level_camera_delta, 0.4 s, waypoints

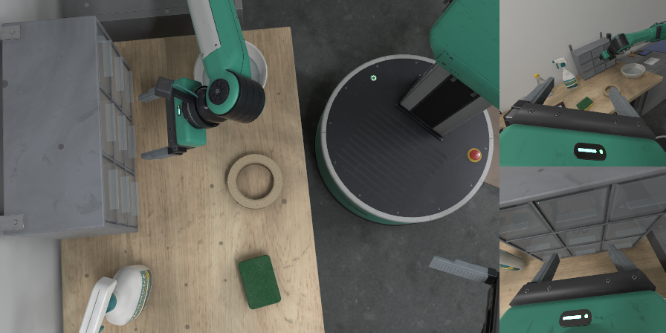R -189 875 221, -78 62 -6, -9 -1 100, 97. L 241 691 -68, -93 20 30, 36 43 83, 110. Camera 1892, -1 99 17, 100 1 0

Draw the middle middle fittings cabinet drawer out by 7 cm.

R454534496499500500491 L500500500500500500500
